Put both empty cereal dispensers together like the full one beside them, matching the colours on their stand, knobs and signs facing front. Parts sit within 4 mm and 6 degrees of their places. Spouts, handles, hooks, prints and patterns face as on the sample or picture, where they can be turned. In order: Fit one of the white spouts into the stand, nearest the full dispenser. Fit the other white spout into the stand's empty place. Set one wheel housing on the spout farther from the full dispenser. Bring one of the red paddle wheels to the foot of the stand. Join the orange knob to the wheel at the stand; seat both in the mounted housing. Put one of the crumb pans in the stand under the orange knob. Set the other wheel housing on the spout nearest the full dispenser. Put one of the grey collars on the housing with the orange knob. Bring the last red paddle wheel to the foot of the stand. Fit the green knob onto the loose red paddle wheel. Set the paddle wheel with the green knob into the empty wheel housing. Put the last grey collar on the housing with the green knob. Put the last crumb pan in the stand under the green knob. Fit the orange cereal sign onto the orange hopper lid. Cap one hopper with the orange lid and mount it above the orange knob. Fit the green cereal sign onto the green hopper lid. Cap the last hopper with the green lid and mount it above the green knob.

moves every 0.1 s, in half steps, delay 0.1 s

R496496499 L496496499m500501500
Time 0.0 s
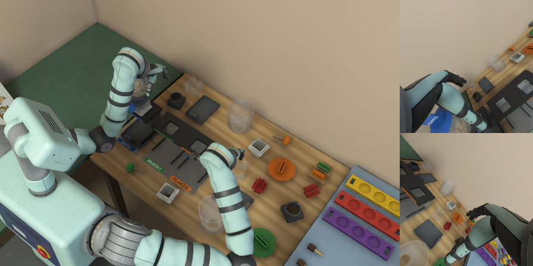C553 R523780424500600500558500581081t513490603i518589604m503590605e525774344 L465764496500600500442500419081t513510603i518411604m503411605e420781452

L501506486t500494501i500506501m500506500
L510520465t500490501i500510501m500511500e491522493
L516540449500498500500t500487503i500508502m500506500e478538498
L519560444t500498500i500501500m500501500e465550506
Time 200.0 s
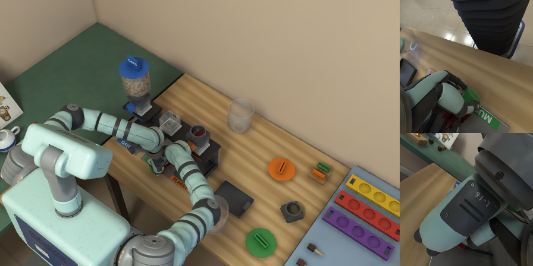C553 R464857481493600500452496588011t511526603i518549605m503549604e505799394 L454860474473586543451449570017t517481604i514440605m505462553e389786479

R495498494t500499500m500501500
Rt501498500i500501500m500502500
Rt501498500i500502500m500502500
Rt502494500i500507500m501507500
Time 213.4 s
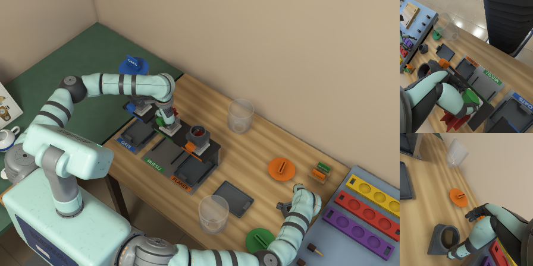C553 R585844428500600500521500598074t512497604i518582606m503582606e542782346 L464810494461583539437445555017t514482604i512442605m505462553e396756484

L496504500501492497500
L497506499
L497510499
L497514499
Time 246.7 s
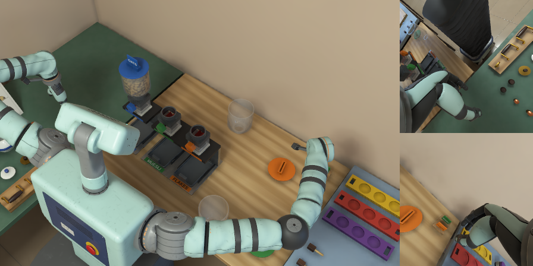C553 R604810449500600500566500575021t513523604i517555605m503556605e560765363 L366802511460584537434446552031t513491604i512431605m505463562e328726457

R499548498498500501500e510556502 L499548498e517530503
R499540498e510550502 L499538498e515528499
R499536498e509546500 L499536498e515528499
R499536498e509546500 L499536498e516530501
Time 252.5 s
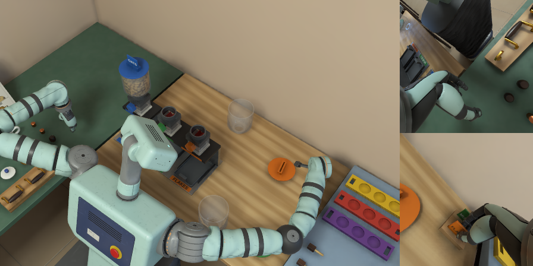C553 R616856465500600500561500579005t513531605i517548605m503547605e569817380 L366837511460584536434446552031t513491604i512431605m505463562e329778451

Rt500505500i500495500m500495500
Rt500502499i500498499m501499499
Rt500506497i500497498m501499498
Rt501508497i500497498
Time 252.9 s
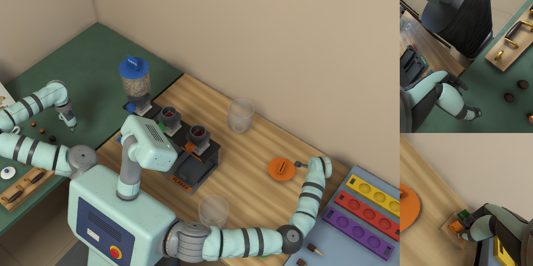C553 R616856465500600500561500579001t513532604i518545605m504546605e569817380 L366837511460584536434446552031t513491604i512431605m505463562e328778451

Ri500496498m500497499
hold
hold
hold
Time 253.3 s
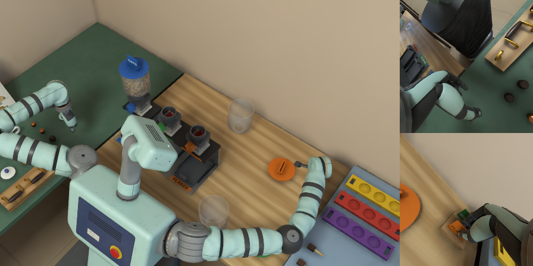C553 R616856465500600500561500579000t513533604i518545605m503546605e569817380 L366837511460584536434446552031t513491604i512431605m505463562e328778451

R496478498500494500500
R494460499502486501500
R487458502502474501500
R480466503502464501500
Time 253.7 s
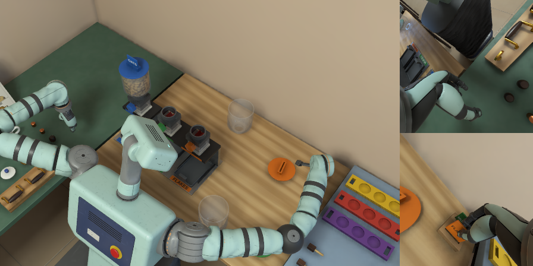C553 R614850466500600500552500585000t513533604i518545605m503545605e569815380 L366837511460584536434446552031t513491604i512431605m505463562e328778451

R475470504502454501500
R471472507502448501500
R466474509502448501500
R463476509502448501500
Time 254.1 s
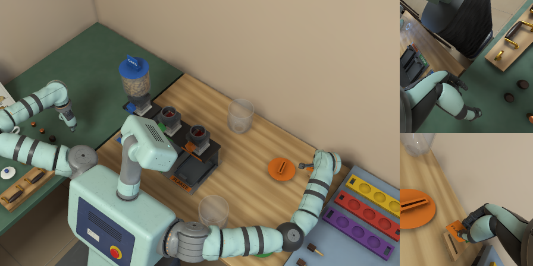C553 R608845468499600501517499599000t513533604i518545605m503545605e569814382 L366837511460584536434446552031t513491604i512431605m505463562e328778451

R461480508501448503500
R460484510499448502500
R458488509500448500500
R458490509501448503500
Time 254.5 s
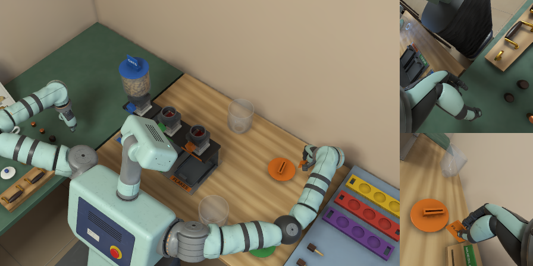C553 R598841470498600501471498596000t513533604i518545605m503545605e568814389 L366837511460584536434446552031t513491604i512431605m505463562e329778451

R458494509501448503500
R458498511499448502500
R458500511499448502500
R458502509499448502500
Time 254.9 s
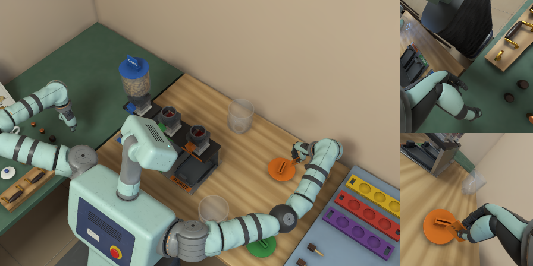C553 R589842473496600500436498576000t513533604i518545605m503545605e565813400 L366837511460584536434446552031t513491604i512431605m505463562e328778451

R461508508499448502500
R463512509499452502500
R469516506499458502500
R478518502499466502500
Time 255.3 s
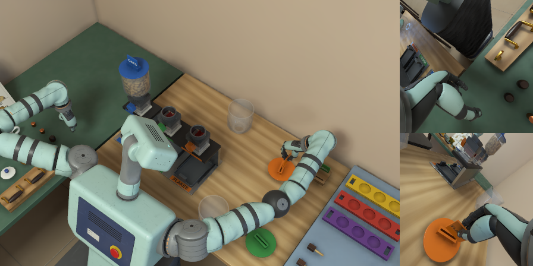C553 R582845475495600498413496549000t513533604i518545605m503545605e560811412 L366837511460584536434446552031t513491604i512431605m505463562e328778451

R487520500500482500500
R495522497
R498514495498500499500
hold
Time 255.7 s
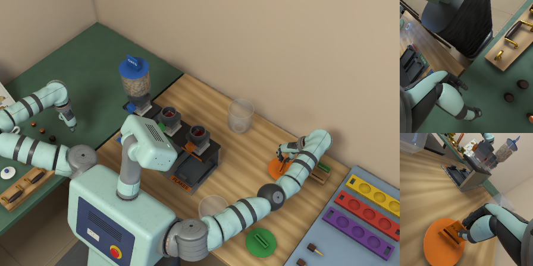C553 R581850476495600497411497545000t513533604i518545605m503545605e558812415 L366837511460584536434446552031t513491604i512431605m505463562e328778450

hold
hold
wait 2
R497496494
hold
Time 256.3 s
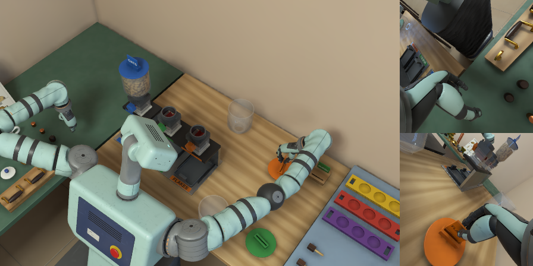C553 R581850476495600497411497545000t513533604i518545605m503545605e558812415 L366837511460584536434446552031t513491604i512431605m505463562e328778451

hold
R497496496
hold
R497496496502498496500
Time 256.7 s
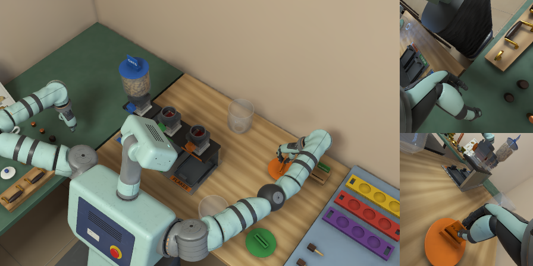C553 R581849475495600497411497545000t513533604i518545605m503545605e558812415 L366837511460584536434446552031t513491604i512431605m505463562e328778451

R496494495504494489500
R494496494502494488500
R496498495501498494500
hold
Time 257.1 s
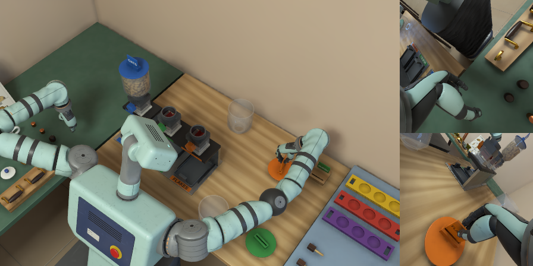C553 R581849475502600498409503542000t513533604i518545605m503545605e560814411 L366837511460584536434446552031t513491604i512431605m505463562e328778451

hold
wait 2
R499496497506498497500
R499496497513498493500
R497498494516500491500
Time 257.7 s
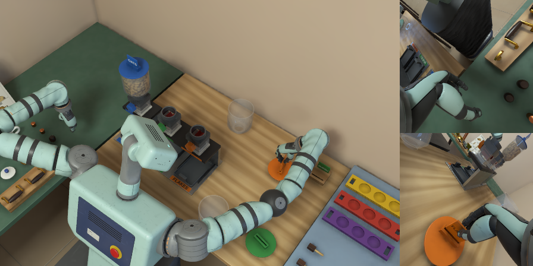C553 R581849476505600503409503541000t513533604i518545605m503545605e561816408 L366837511460584536434446552031t513491604i512431605m505463562e328778451

R496498491519500490500
R496502491
R497504494
R497504496497500501500
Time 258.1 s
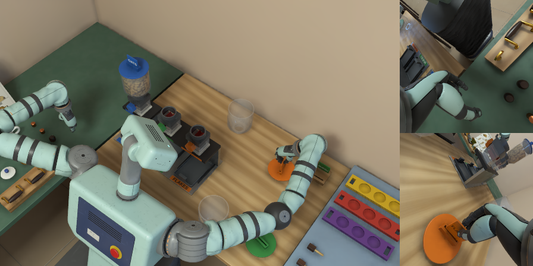C553 R581850475509599511409504542000t513533604i518545605m503545605e563820402 L366837511460584536434446552031t513491604i512431605m505463562e328778451

R499504497494500503500
R503506504486500508500
R504508509481500510500
R502504505487500507500
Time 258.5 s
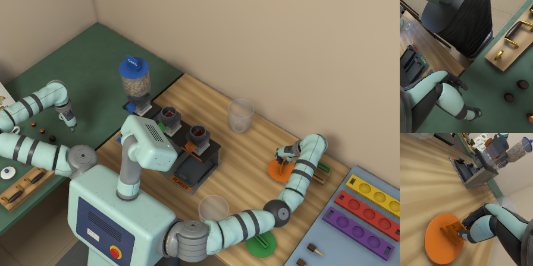C553 R581852475504600501409503541000t513533604i518545605m503545605e560817410 L366837511460584536434446552031t513491604i512431605m505463562e328778451

R498498499495500502500
hold
hold
R497502496t502509497i499495499m500496498
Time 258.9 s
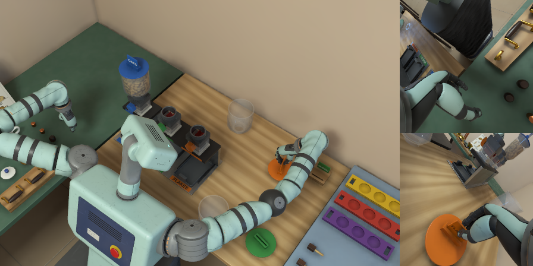C553 R581852476503600499409503541000t513533604i518545605m503545605e559816412 L366837511460584536434446552031t513491604i512431605m505463562e328778450

R497506496
Rt500503499i500498499m500499499
R499498497t500499500i501500499m500501500
Rt500498500i501501499m500502500
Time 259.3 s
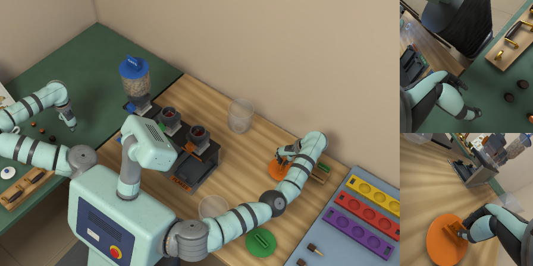C553 R581854476503600499409503541001t513532604i518546605m503545605e559816412 L366837511460584536434446552031t513491604i512431605m505463562e328778451

Rt500498500i500502500m500503500
Rt500498500i500503500m500503500
Rt500495500i500506500m500507500
Rt500489500i500511500m500511500
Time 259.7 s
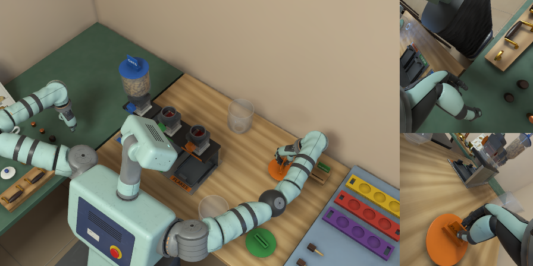C553 R581854476503600499409503541006t513530605i518548605m503549605e559816412 L366837511460584536434446552031t513491604i512431605m505463562e328778451

Rt500488500i500513500m500513500
hold
hold
hold
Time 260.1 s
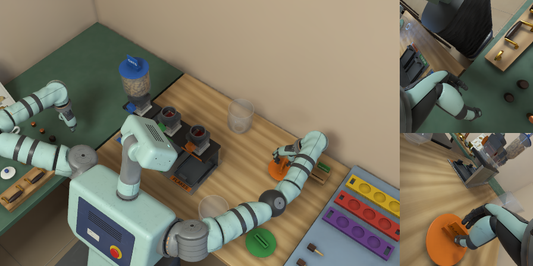C553 R581854476503600499409503541032t513518605i518562605m503562605e559816412 L366837511460584536434446552031t513491604i512431605m505463562e328778451

hold
hold
R497500496
R499514493501504503500t500499500
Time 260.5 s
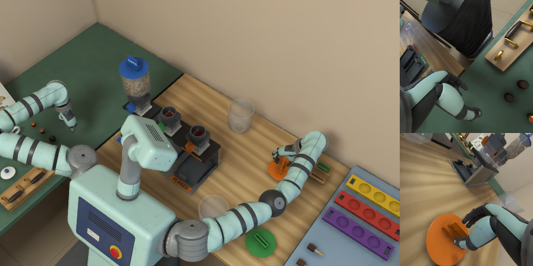C553 R581854476503600499409503541033t513517604i518562605m503562605e559816412 L366837511460584536434446552031t513491604i512431605m505463562e328778451

R500528491502508505500
R499530493502506505500
R498526495
R497512496
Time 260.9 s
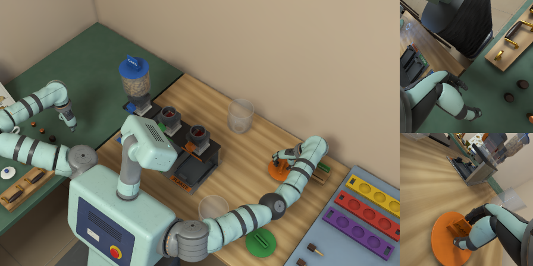C553 R582860475500600499411500545034t513517604i518562605m503563605e559820410 L366837511460584536434446552031t513491604i512431605m505463562e328778451

hold
hold
Rt500505500i499496500m500495500
R499498497
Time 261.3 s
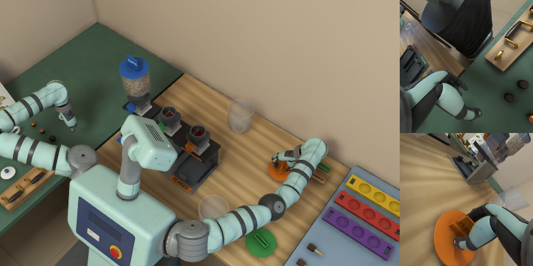C553 R581861475500600500411500545032t513517604i518561605m503562605e559821410 L366837511460584536434446552031t513491604i512431605m505463562e328778451

Rt500505500m500495500
Rt500504500i500497500m500495500
Rt500504500i500497500m500495500
Rt499504500i500497500m500495500
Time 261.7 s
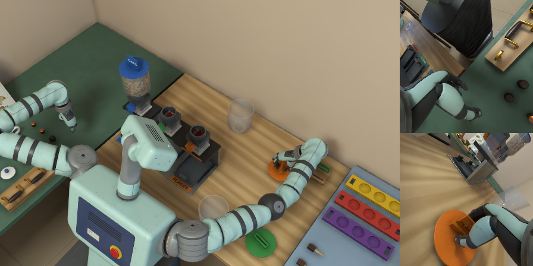C553 R582861475500600500411500545021t513523605i517557605m503555605e559820411 L366837511460584536434446552031t513491604i512431605m505463562e328778451

Rt499504500i500497500m500495500
Rt500504500i500497500m500495500
Rt500499500i500497501m501500500
Ri500497501
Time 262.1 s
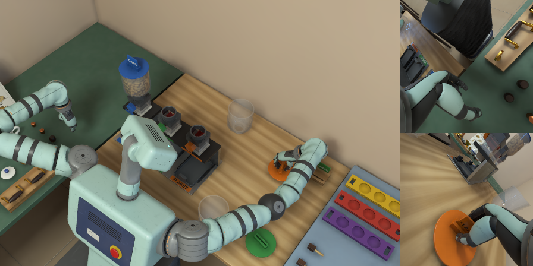C553 R582861475500600500411500545016t513525605i517554605m503552606e559820411 L366837511460584536434446552031t513491604i512431605m505463562e328778451

Ri500495500m500501499
Rt500502499i500497499m500499499
Rt501509498i500496498m500497499
Rt501516496i500493498m500495499
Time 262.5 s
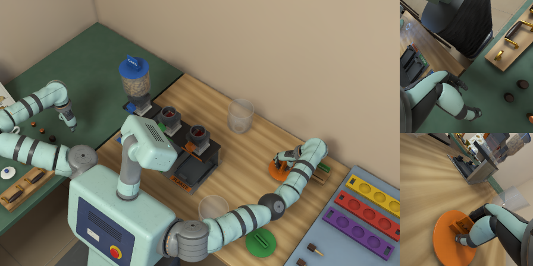C553 R582861475500600500411500545016t513523605i517551606m504552605e559820411 L366837511460584536434446552031t513491604i512431605m505463562e328778451

Rt502519494i500490496m500494498
hold
Ri499489496
Rt501516495
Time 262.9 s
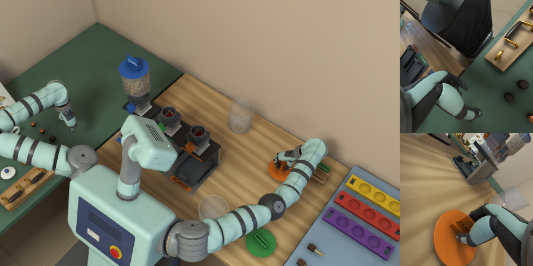C553 R582861475500600500411500545013t513526604i518552605m504552605e559820411 L366837511460584536434446552031t513491604i512431605m505463562e328778451

hold
hold
R495468502500508500500
R488440509500516500500
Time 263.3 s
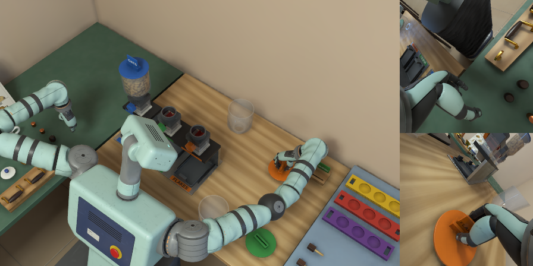C553 R581859475500600499412500547013t513526604i517552605m503552605e560820410 L366837511460584536434446552031t513491604i512431605m505463562e328778451

R477420522502528501500
R467408535502540501500e512472486
R460406549500546500500e506466497
R455410557502550501500e500466512
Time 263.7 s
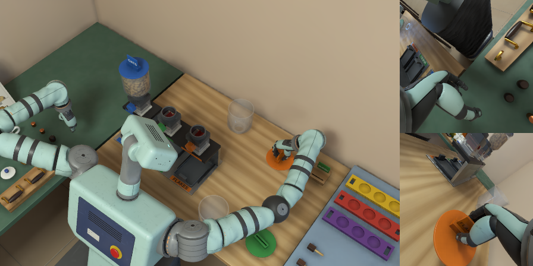C553 R576843482500600500425500566013t513526604i517551605m503552605e562814406 L366837511460584536434446552031t513491604i512431605m505463562e328778451

R448414565502550501500
R444418570502550501500
R439428574502550501500
R436436579502550501500
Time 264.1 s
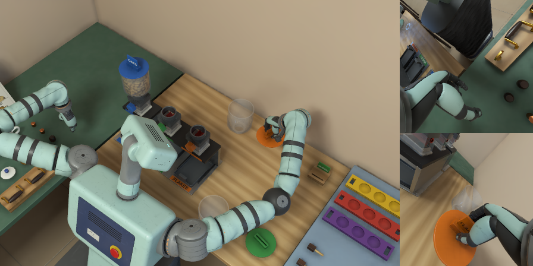C553 R563823499500600500460500592013t513526604i517551605m503552605e560806413 L366837511460584536434446552031t513491604i512431605m505463562e328778451

R435446581503548499500
R435456581503546499500
R438470576504544500500
R445484568503538499500
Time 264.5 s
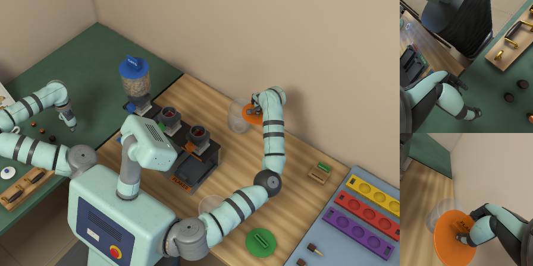C553 R549814518499600501495499600013t513526604i517552605m503552605e550797426 L366837511460584536434446552031t513491604i512431605m505463562e328778451

R456494556503530499500m500493497
R466502541503524499500
R482502520501514498500
hold
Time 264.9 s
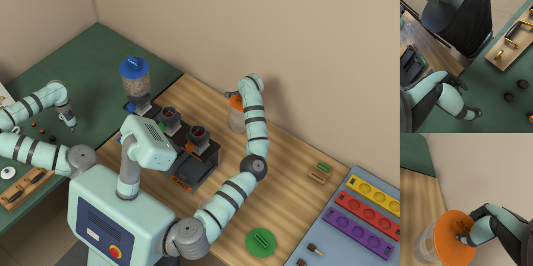C553 R541814527500600502512498599013t513526604i517551605m503551605e542794433 L366837511460584536434446552031t513491604i512431605m505463562e328778451

hold
hold
hold
hold
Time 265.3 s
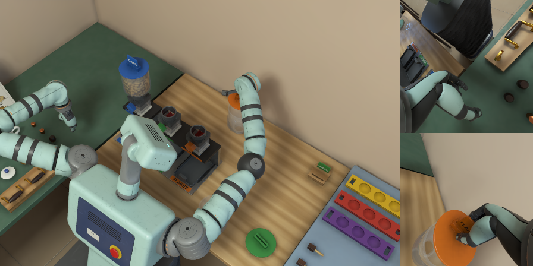C553 R541814527500600502513498599013t513526604i517551605m503551605e542794433 L366837511460584536434446552031t513491604i512431605m505463562e328778451

R500498496
R502498496
hold
hold
hold
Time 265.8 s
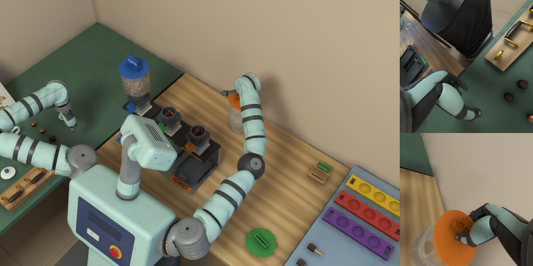C553 R542815528500600502513498599013t513526604i517551605m503551605e542794434 L366837511460584536434446552031t513491604i512431605m505463562e328778451

R499494493
R500494488498498499500
hold
hold
hold
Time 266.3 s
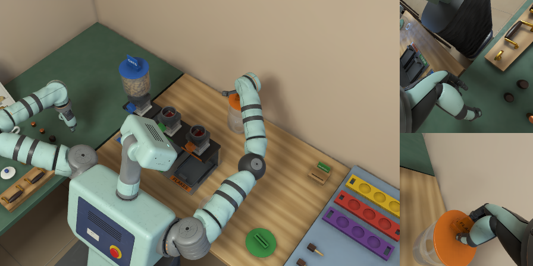C553 R542814527501600501512499599013t513526604i517551605m503551605e542794433 L366837511460584536434446552031t513491604i512431605m505463562e328778451

R500506496
R498518495
R500524496
R500524496
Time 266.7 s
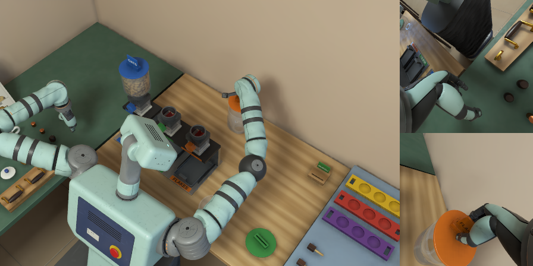C553 R542818526501600501512499599013t513526604i517551605m503551605e543797432 L366837511460584536434446552031t513491604i512431605m505463562e328778451

R499522497
R499518497
R500512496
R500508496
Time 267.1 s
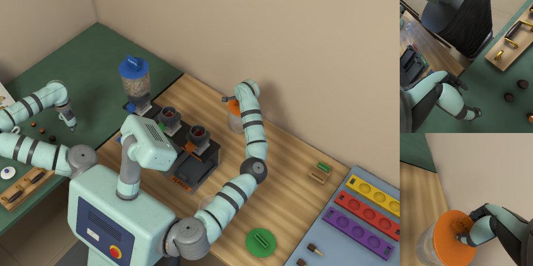C553 R542823526501600501512499599013t513526604i517551605m503551605e544800432 L366837511460584536434446552031t513491604i512431605m505463562e328778451

R500508496
R500508496
R499504497
R499498497
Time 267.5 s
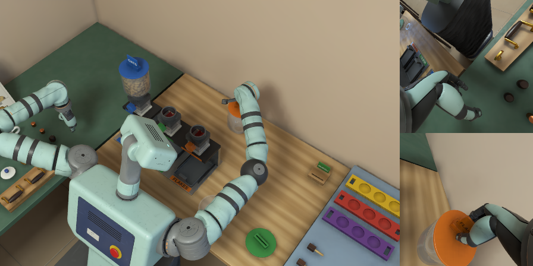C553 R542825526501600501512499599013t513526604i517551605m503551605e544801432 L366837511460584536434446552031t513491604i512431605m505463562e328778451

hold
hold
R500500496t500516495i500490497m501493497
R500506496
R500510496
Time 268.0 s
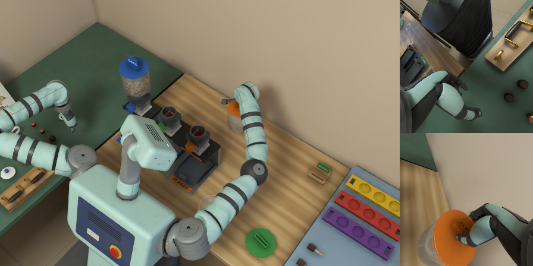C553 R541826526501600501512499599013t513526604i517551605m503551605e545801431 L366837511460584536434446552031t513491604i512431605m505463562e328778451

R502514496
R504520497
R502520496
R501520498t502517494i499489496m500495498
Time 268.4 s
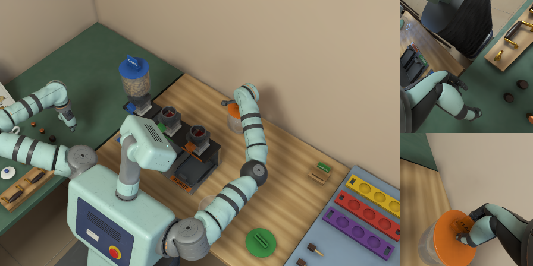C553 R541827526501600501512499599013t513526604i518551605m504551605e545802431 L366837511460584537434446552031t513491604i512431605m505463562e328778451

R503518499
R504508500
R503498499
R502494496
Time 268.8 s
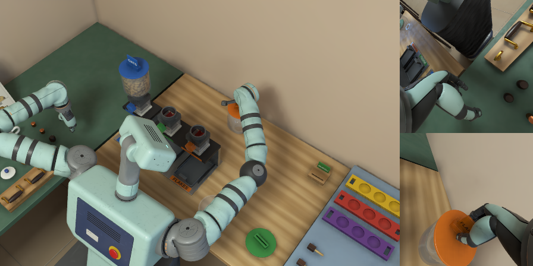C553 R541827526501600501512499599013t513526604i517552605m504552605e544802432 L366837511460584536434446552031t513491604i512431605m505463562e329778451

hold
hold
hold
hold
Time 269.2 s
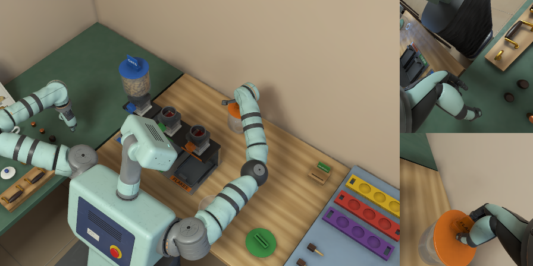C553 R542827526501600501512499599013t513526604i517552605m504552605e545802431 L366837511460584536434446552031t513491604i512431605m505463562e328778450

hold
R497468494500504500500
R491438488500506500500
R480414478500510500500e496450498
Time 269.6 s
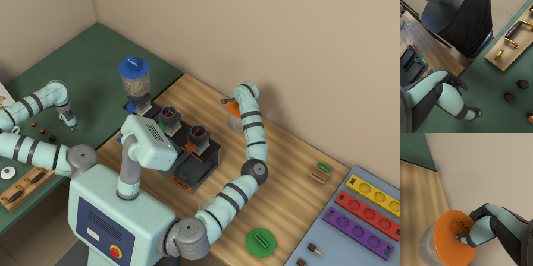C553 R541821526501600501514499599013t513526604i517552605m504552605e544799432 L366837511460584536434446552031t513491604i512431605m505463562e328778450

R471400466500516500500t501516495e499440493
R463394459500518500500
R459392455500518500500
R454396450500518500500
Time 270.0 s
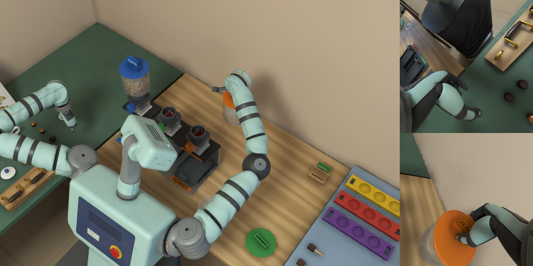C553 R533799518501600501527499596013t513526604i517551605m504552605e545785429 L366837511460584536434446552031t513491604i512431605m505463562e329778450

R450398445500518500500
R447400443500518500500
R446404441499520502500
R442406439499520502500
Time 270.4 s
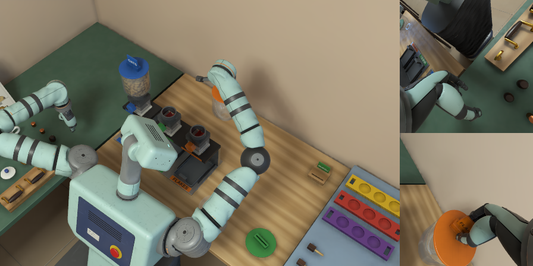C553 R521778506501600501541498591013t513526604i517551605m504552605e541769425 L366837511460584536434446552031t513491604i512431605m505463562e329778450

R441410436498518499500
R439414432498518499500
R435422431500518500500
R434442430500518500500
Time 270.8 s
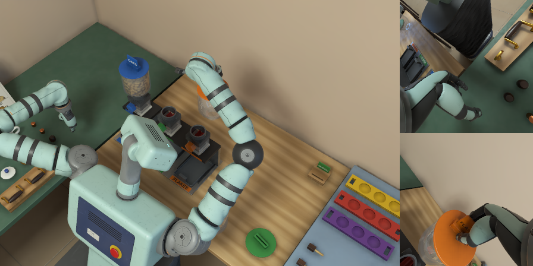C553 R508760492502600501553498585013t513526604i517551605m504552605e533752418 L366837511460584536434446552031t513491604i512431605m505463562e329778451

R438468434499516502500
R457506454499510502500
R481538476
R496542491499502502500
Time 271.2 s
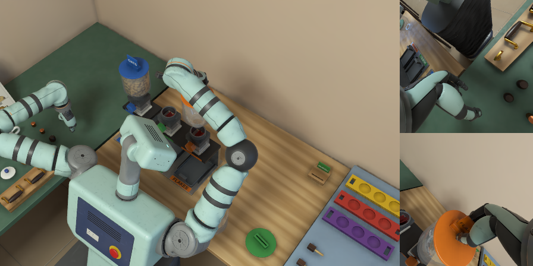C553 R498761482502600501560498580013t513526604i517551605m504552605e531746412 L366837511460584536434446552031t513491604i512431605m505463562e329778451

R500530496
R500512496
Rt500517494
hold
